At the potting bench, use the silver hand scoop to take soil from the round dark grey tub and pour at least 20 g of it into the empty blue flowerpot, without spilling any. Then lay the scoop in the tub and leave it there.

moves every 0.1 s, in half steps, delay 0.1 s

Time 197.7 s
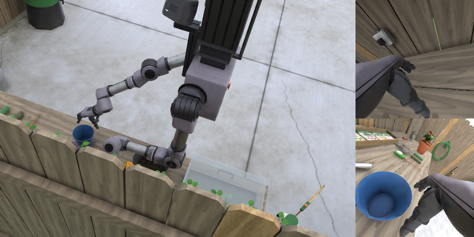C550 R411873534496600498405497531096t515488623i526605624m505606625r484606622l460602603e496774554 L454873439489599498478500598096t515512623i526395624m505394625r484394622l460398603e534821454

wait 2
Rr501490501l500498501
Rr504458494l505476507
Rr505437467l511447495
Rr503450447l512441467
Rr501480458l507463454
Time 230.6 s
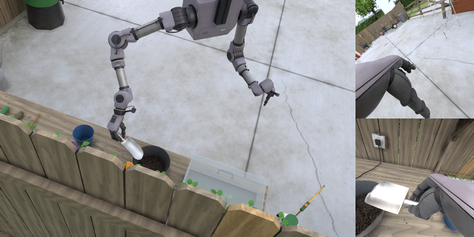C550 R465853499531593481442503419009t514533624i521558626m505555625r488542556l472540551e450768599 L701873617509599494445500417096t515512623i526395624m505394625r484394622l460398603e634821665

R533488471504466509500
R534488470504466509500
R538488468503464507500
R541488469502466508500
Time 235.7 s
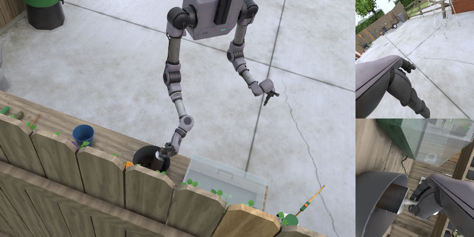C550 R521858483414543474530502405009t515533624i521558626m505556625r488542556l472540551e529818592 L700873617509599494445500417096t515512623i526395624m505394625r484394622l460398603e634821665

R495492498508500476500
R473490491511500468500
R459490484514500464500
R456492483514500464500
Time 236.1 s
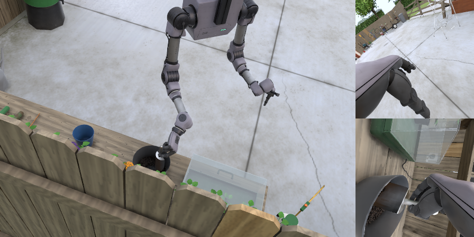C550 R518857482424561477531502405009t515533624i521558626m505556625r488542556l472540551e526818592 L700873617509599494445500417096t515512623i526395624m505394625r484394622l460398603e634821665

R456496483513500463500
R455498484513502463500
R455500484513502463500
R455500484513502463500
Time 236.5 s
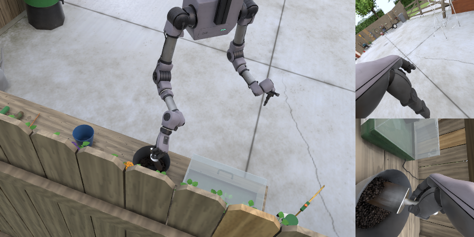C550 R509858479443580484531503405009t515533624i521558626m505556625r488543556l472540551e514815588 L700873617509599494445500417096t515512623i526395624m505394625r484394622l460398603e634821665

R455504484513502463500
R455504486511504463500
R455506489511506463500
R454506491511508463500
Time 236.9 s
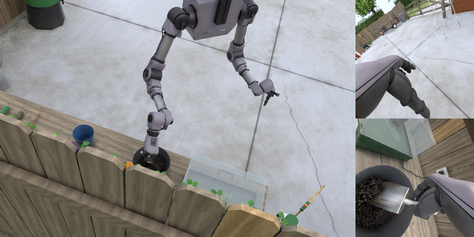C550 R500859476465594493530504405009t515533624i521558626m505556625r488543556l472540551e500809583 L700873617509599494445500417096t515512623i526395624m505394625r484394622l460398603e634821665

R454504496511510463500
R453502500509512464500
R453500505508514465500
R453498509509518467500
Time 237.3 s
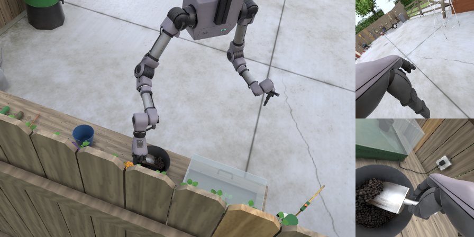C550 R491861476490600502523504403009t515533624i521558626m505556625r488543556l472540551e488802579 L700873617509599494445500417096t515512623i526395624m505394625r484394622l460398603e634821665

R455496513507520468500
R459494516504520467500
R460494519504522467500t504527489i499482492m500490495
R463494520503522470500
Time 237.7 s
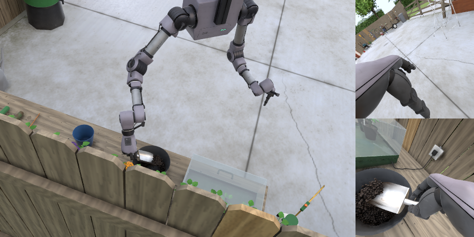C550 R483860479515599505510504401009t515533624i521558626m505556625r488543556l472540551e477794579 L701873617509599494445500417096t515512623i526395624m505394625r484394622l460398603e634821665

R467494523501522470500
R467494523499522470500
R459492516498518472500
R448492507499516476500
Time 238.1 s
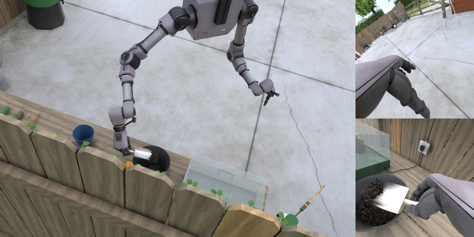C550 R476859483537593501494504400009t515533624i521558626m505556625r488543556l472540551e467787584 L700873617509599494445500417096t515512623i526395624m505394625r484394622l460398603e634821665

R437488493498512483500
R434488483
R447490483500502496500
R466494490
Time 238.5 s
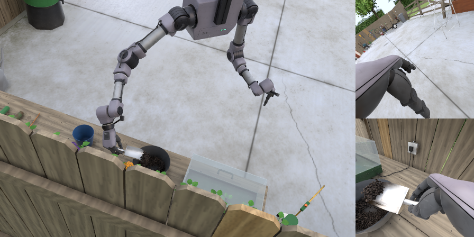C550 R464857482546589498488504401009t515533624i521558626m505556625r488543556l472540551e465782580 L700873617509599494445500417096t515512623i526395624m505394625r484394622l460398603e634821665

R485498496499500498500
hold
hold
hold
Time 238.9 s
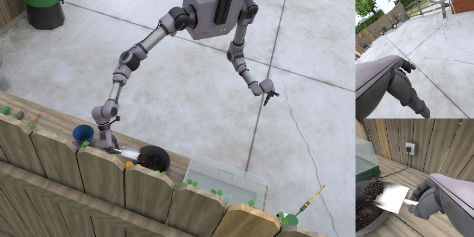C550 R461856481547588497488503401009t515533624i521558626m505556625r488543556l472540551e467781576 L700873617509599494445500417096t515512623i526395624m505394625r484394622l460398603e634821665

hold
hold
hold
B500498496
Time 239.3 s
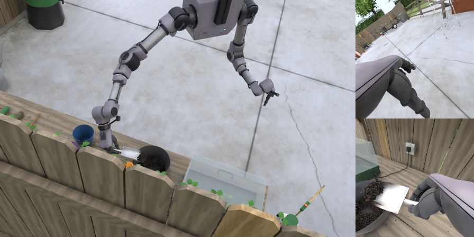C550 R461856481547588497488503401009t515533624i521558626m505556625r488543556l472540551e467781576 L700873617509599494445500417096t515512623i526395624m505394625r484394622l460398603e634821665

B499492485
B498485469
R493496499 B497478454
B496473442
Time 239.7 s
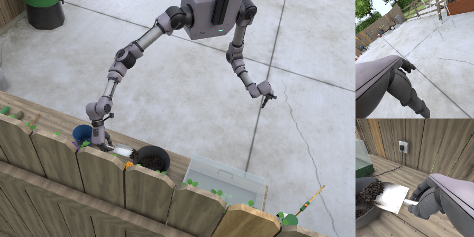C550 R446856487546588494481504402009t515533624i521558626m505556625r488543556l472540551e461781580 L694872608509599493439500420096t515512623i526395624m505394625r484394622l460398603e632821661

B496468433
B496467430
B495467429
R500498500 B495470436
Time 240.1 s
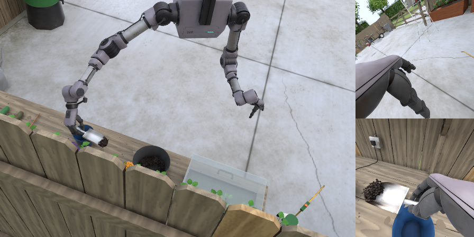C550 R403856512544588485462503407009t515533624i521558626m505556625r488543556l472540551e438781599 L670872581507599492425500434096t515512623i526395624m505394625r484394622l460398603e620821646

B496475446
B498481458
B499487472
B499494488
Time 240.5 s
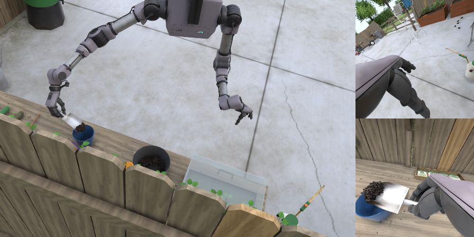C550 R374856537542588479449503414009t515533624i521558626m505556625r488543556l472540551e420781620 L649873565506599491416500446096t515512623i526395624m505394625r484394622l460398603e608821636

hold
hold
hold
hold
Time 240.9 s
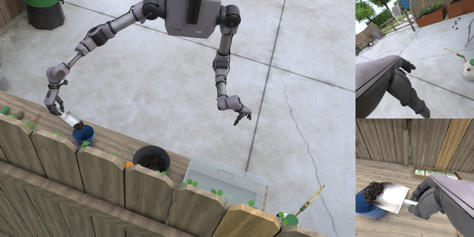C550 R373856539541588478448504415009t515533624i521558626m505556625r488543556l472540551e418781622 L648872564506599491415500447096t515512623i526395624m505394625r484394622l460398603e607821635

hold
Rt503527489i498481492m500491496
hold
hold
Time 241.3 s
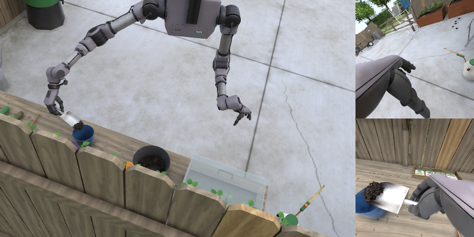C550 R373856539541588478448504415009t515533624i521558626m505556625r488543556l472540551e418781622 L647873564506599491415500447096t515512623i526395624m505394625r484394622l460398603e607821635

R498494496502498504500
R498488492504494509500
R497480484510490515500
R496474478512486521500
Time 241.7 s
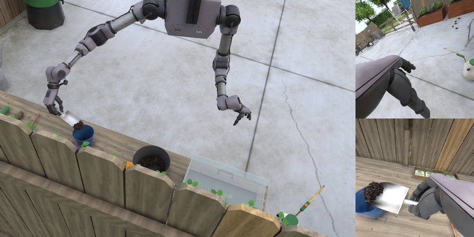C550 R372855538538591482450503413009t515533624i521558626m505556625r488543556l472540551e418781623 L647873564506599491415500447096t515512623i526395624m505394625r484394622l460398603e607821635

R499468474513484527500
R502468472514482529500
R506468471514482529500
R509468469512482530500
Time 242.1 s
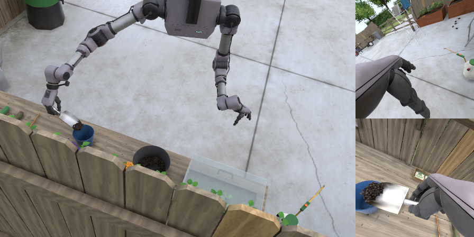C550 R372849533520598496461504408009t515533624i521558626m505556625r488543556l472540551e419781621 L647873564506599491415500447096t515512623i526395624m505394625r484394622l460398603e607821635

R510470471510484531500
R515472471510482531500
R520476473508482530500
R523478473508484530500
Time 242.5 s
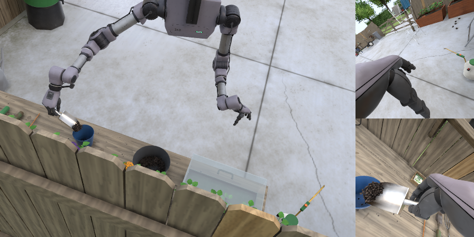C550 R373842527497600505472504404009t515533624i521558626m505556625r488543556l472540551e421784618 L647873564506599491415500447096t515512623i526395624m505394625r484394622l460398603e607821635

R526480476508484530500
R531478476507484532500
R532482480505486533500
R536488483505488533500
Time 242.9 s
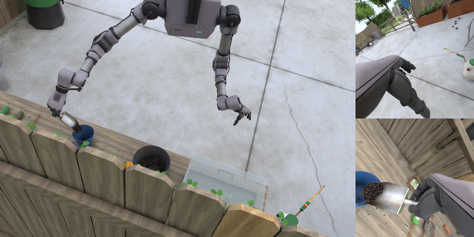C550 R378838522473596508482504402009t515533624i521558626m505556625r488543556l472540551e425789617 L647873564506599491415500447096t515512623i526395624m505394625r484394622l460398603e607821635

R540492485505488533500
R543494488506490535500
R544496490504494536500
R547500491502496537500
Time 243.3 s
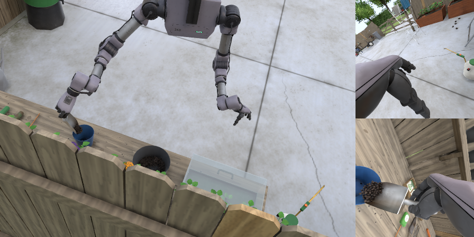C550 R386836519449585509489504401009t515533624i521558626m505556625r488543556l472540551e433797616 L647873564506599491415500447096t515512623i526395624m505394625r484394622l460398603e607821635

R548502494504496536500
R549502496504498536500
R551502495502500537500t505526490
R551504495502500537500
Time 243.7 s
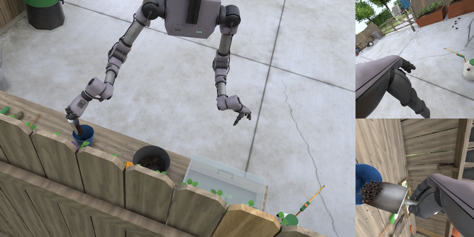C550 R395835518428569509490503401008t514533624i521558626m505556625r488543556l472540551e446807616 L647873564506599491415500447096t515512623i526395624m505394625r484394622l460398603e607821635

R550506498503500539500
R552506497503500539500
R551510495504500536500
R549510496502500537500
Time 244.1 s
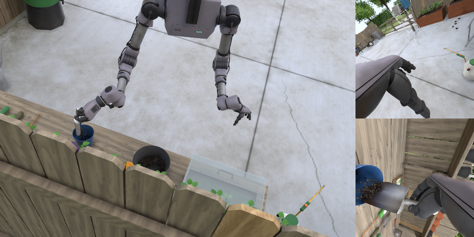C550 R406836517412547510489502401008t515533624i521558626m505556625r488542556l472540551e461814615 L647873564506599491415500447096t515512623i526395624m505394625r484394622l460398603e607821635

R551514495503500539500
R549516496502500537500
R548518494502498537500
R543520497504498536500
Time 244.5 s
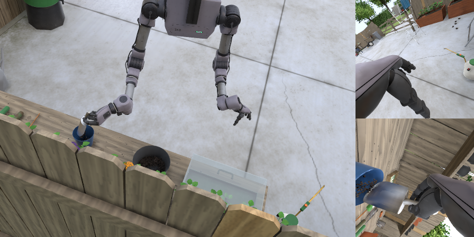C550 R417838516403521511489501401008t515533624i521558626m505556625r488542556l472540551e473817614 L647873564506599491415500447096t515512623i526395624m505394625r484394622l460398603e607821635

R535518499503500530500
R526514499501500521500
R513506498501500511500
R502500499
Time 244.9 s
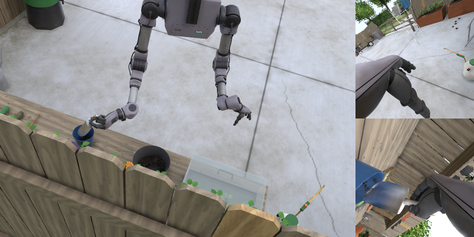C550 R424841516401502511489501401008t515533624i521558626m505556625r488542556l472540551e478817612 L647873564506599491415500447096t515512623i526395624m505394625r484394622l460398603e607821635

R489488501499500494500
R479476501499500485500
R466460503499500474500
R459450502497500466500
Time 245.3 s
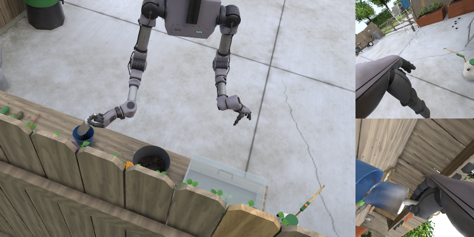C550 R421838516401509511489501401008t515533624i521558626m505556625r488542556l472540551e477818613 L647873564506599491415500447096t515512623i526395624m505394625r484394622l460398603e607821635

R454448502498500463500
R454450502497500461500
R454454502497500461500
R457458503497500461500
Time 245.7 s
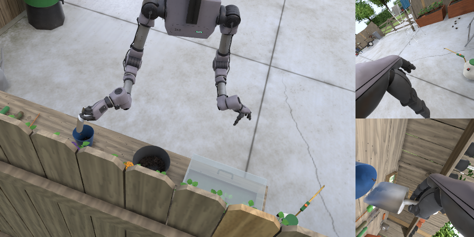C550 R411828517407536510490502401008t515533624i521558626m505556625r488542556l472540551e469816614 L647873564506599491415500447096t515512623i526395624m505394625r484394622l460398603e607821635

R471462496497500461500
R492470488498500463500
R518482478499498465500
R538488473499498465500
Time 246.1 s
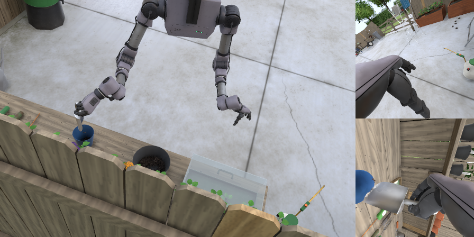C550 R407822515421560509491503400008t515533624i521558626m505556625r488542556l472540551e458812612 L647873564506599491415500447096t515512623i526395624m505394625r484394622l460398603e607821635

R550494469498498468500
R558500468498498472500
R563506465499498474500
R567508463499498476500
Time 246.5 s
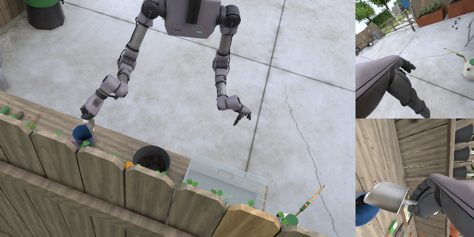C550 R419822508436576507494503400008t515533624i521558626m505556625r488542556l472540551e461811605 L647873564506599491415500447096t515512623i526395624m505394625r484394622l460398603e607821635

R568508465500498478500
R569510464499498479500t503526490m500490495r500501500
R571512463499498479500
R573514463499498479500
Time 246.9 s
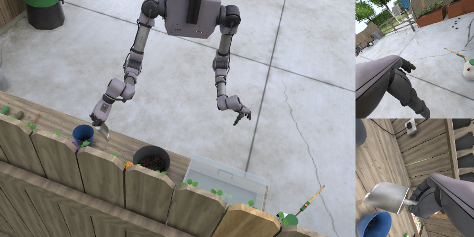C550 R434825501449586505496503400008t515533624i521558626m505556625r488543556l472540551e471810596 L647873564506599491415500447096t515512623i526395624m505394625r484394622l460398603e607821635

R575514462499498479500
R576516464500498478500
R577516463500498478500
R577516461499498479500
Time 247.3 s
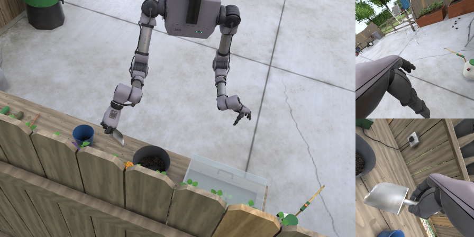C550 R451829492464593505498504400008t514533624i521558626m505556625r488543556l472540551e480808590 L647873564506599491415500447096t515512623i526395624m505394625r484394622l460398603e607821635

R577518461499498479500
R578518460499496479500
R581520461499496479500
R581522461500498478500
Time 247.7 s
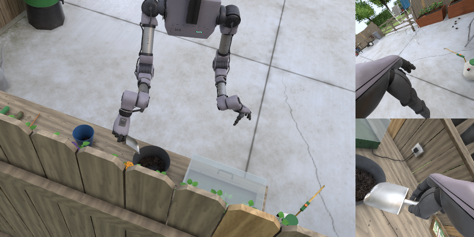C550 R468833484479598503500504400008t514533624i521558626m505556625r488543556l472540551e489805584 L647873564506599491415500447096t515512623i526395624m505394625r484394622l460398603e607821635

R565516469500498482500
R546510476498498487500
R525506488
hold
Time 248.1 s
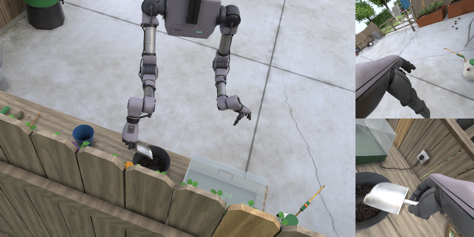C550 R481836478490599503502504400008t514533624i521558626m505556625r488543556l472540551e495801579 L647873564506599491415500447096t515512623i526395624m505394625r484394622l460398603e607821635

hold
R498500501
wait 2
R500500500
hold
R502500499502500499500
hold
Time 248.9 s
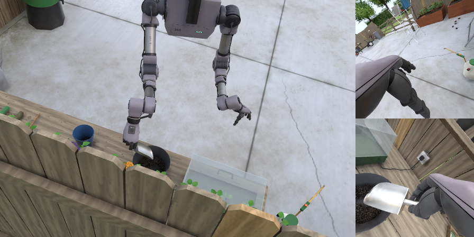C550 R482837478490599503502503400008t514533624i521558626m505556625r488543556l472540551e495801579 L647873564506599491415500447096t515512623i526395624m505394625r484394622l460398603e607821635

hold
Rt505526490
R503506501
R507520501499502498500
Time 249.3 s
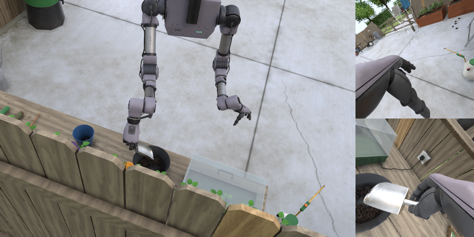C550 R482837478490599504502504400008t515533624i521558626m505556625r488543556l472540551e496800578 L647873564506599491415500447096t515512623i526395624m505394625r484394622l460398603e607821635

R516542501
R525562501501502497500
R527574500500504496500
R525578501500504496500
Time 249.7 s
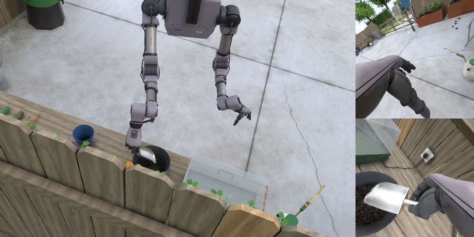C550 R486847478492600504500504400008t515533624i521558626m505556625r488543556l472540551e497801580 L647873564506599491415500447096t515512623i526395624m505394625r484394622l460398603e607821635

R519572502
R512562501499502498500
R506554499498502496500
R502546499
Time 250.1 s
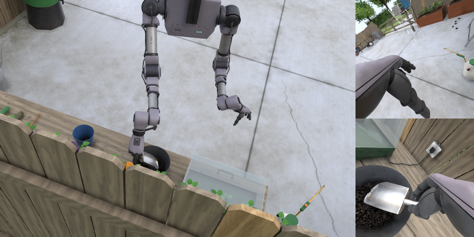C550 R490862478494600505498505400008t515533624i521558626m505556625r488543556l472540551e499801579 L647873564506599491415500447096t515512623i526395624m505394625r484394622l460398603e607821635

R500534500499500498500
R500520500
R500510500t502513496i499490496m500495497
Rt500499500i500499500m500499500
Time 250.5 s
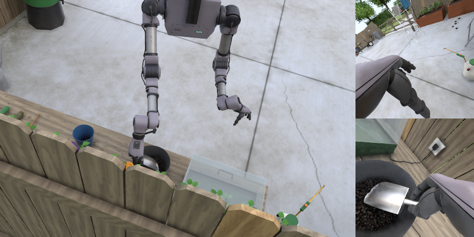C550 R490869478495600504498504400009t515533624i521558626m505556625r488543556l472540551e498800578 L647873564506599491415500447096t515512623i526395624m505394625r484394622l460398603e607821635

Ri500501500m500501500
hold
Rt500501500i500501500m500501500
Rt500500499i500501500m500501500
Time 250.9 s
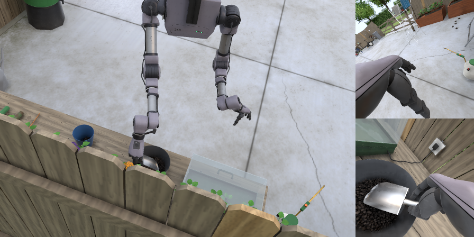C550 R490869478495600504498504400013t515531625i522560626m505557626r488543556l472540551e498800578 L647873564506599491415500447096t515512623i526395624m505394625r484394622l460398603e607821635

Rt500496499i501505499m500505499
Rt501492499i501508499m500511499r500498504l500498504
Rt501490500i501510500m500514499r500499505l500499504
Rt500494500m500509500r500499505l500499504
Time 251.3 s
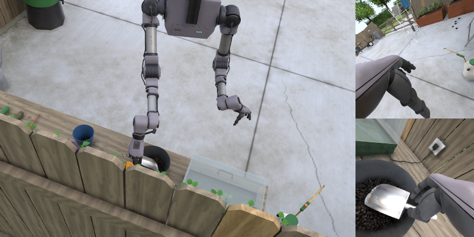C550 R490869478495600504498504400025t515525624i522566625m505565625r488542558l472539553e498800578 L647873564506599491415500447096t515512623i526395624m505394625r484394622l460398603e607821635

Rt500498500r500499505l500499504
Rt500501501r500499504l500499504
Rr500499504l500499503
Rr500499502
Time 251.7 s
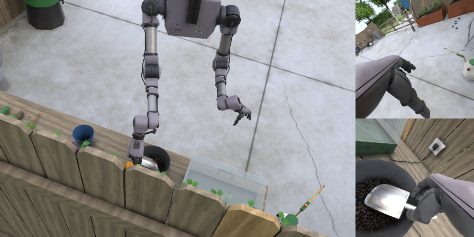C550 R490869478495600504498504400035t515522624i523571626m505572625r489541564l473538558e498800578 L647873564506599491415500447096t515512623i526395624m505394625r484394622l460398603e607821635

hold
hold
hold
hold
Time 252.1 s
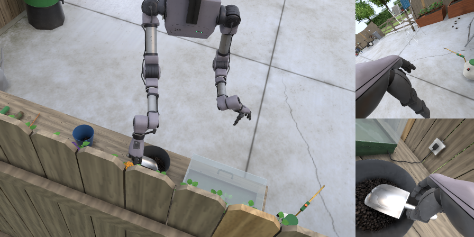C550 R490869478495600504498504400034t515522625i523571626m505572625r489540566l473538559e498800578 L647873564506599491415500447096t515512623i526395624m505394625r484394622l460398603e607821635

hold
hold
hold
hold
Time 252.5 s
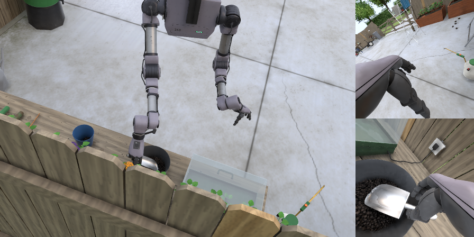C550 R490869478495600504498504400034t515522625i523571626m505572625r489540566l473538559e498800578 L647873564506599491415500447096t515512623i526395624m505394625r484394622l460398603e607821635

hold
R500494500t500497500i500504500m500503501
R500486500t500493500i501507500m500506501
R502472499t500490500i501509500m500509500
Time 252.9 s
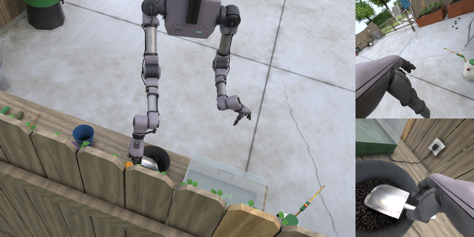C550 R490868478495600504498504400037t515521625i523573626m505573625r489540566l473538559e498800578 L647873564506599491415500447096t515512623i526395624m505394625r484394622l460398603e607821635

R502460499t500490500i501509500m500510500
R500446500
R500438504
R501434515
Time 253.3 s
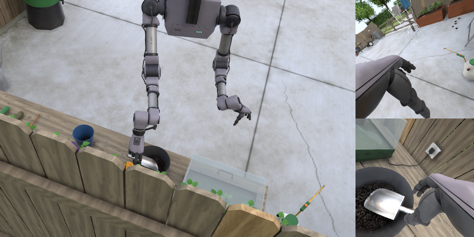C550 R490858478495600504498504400058t515510625i524583626m505584626r489540566l473538559e499801580 L647873564506599491415500447096t515512623i526395624m505394625r484394622l460398603e607821635

R501432526
R499432536
R499440538
R500458531
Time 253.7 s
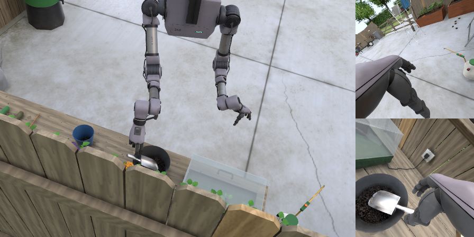C550 R490844484495600503498503400059t515510625i524584626m505585626r489540566l473538559e500805585 L647873564506599491415500447096t515512623i526395624m505394625r484394622l460398603e607821635

R501474520
R500488509
R499496503
hold
